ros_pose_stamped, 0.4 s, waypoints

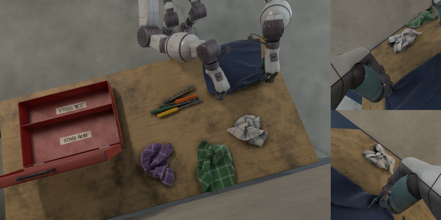R 927 -95 838, 21 0 -98, 98 6 21, 0, tips 21 42 153, 30 59 154, 6 57 153. L 916 148 844, 22 -3 -97, -96 14 -22, 0, tips 22 -45 153, 31 -61 154, 8 -58 153. Base. Camera 1279 -448 2020, -29 5 -96, 30 95 -4
right_pose: {position: {x: 0.9266, y: -0.0954, z: 0.8377}, orientation: {x: 0.683, y: 0.723, z: 0.072, w: 0.076}}
right_gripper: {position: 0.0000}
right_thumb: {thumb_x: 0.0214, thumb_y: 0.0423, thumb_z: 0.1531}
right_index: {index_x: 0.0298, index_y: 0.0589, index_z: 0.1537}
right_middle: {middle_x: 0.0058, middle_y: 0.0567, middle_z: 0.1526}
left_pose: {position: {x: 0.9164, y: 0.1478, z: 0.8438}, orientation: {x: -0.650, y: 0.752, z: -0.085, w: 0.073}}
left_gripper: {position: 0.0000}
left_thumb: {thumb_x: 0.0216, thumb_y: -0.0447, thumb_z: 0.1534}
left_index: {index_x: 0.0311, index_y: -0.0608, index_z: 0.1544}
left_middle: {middle_x: 0.0077, middle_y: -0.0584, middle_z: 0.1532}
base: {forward: 0.0000, left: 0.0000, turn_left: 0.000}

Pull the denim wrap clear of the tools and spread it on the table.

right_pose: {position: {x: 0.9828, y: -0.0997, z: 0.8324}, orientation: {x: 0.682, y: 0.722, z: 0.079, w: 0.084}}
right_thumb: {thumb_x: 0.0252, thumb_y: 0.0737, thumb_z: 0.1407}
right_index: {index_x: 0.0282, index_y: 0.0394, index_z: 0.1446}
right_middle: {middle_x: 0.0068, middle_y: 0.0502, middle_z: 0.1488}
left_pose: {position: {x: 0.9669, y: 0.1451, z: 0.8392}, orientation: {x: -0.650, y: 0.749, z: -0.093, w: 0.083}}
left_thumb: {thumb_x: 0.0252, thumb_y: -0.0781, thumb_z: 0.1394}
left_index: {index_x: 0.0282, index_y: -0.0400, index_z: 0.1441}
left_middle: {middle_x: 0.0069, middle_y: -0.0505, middle_z: 0.1490}
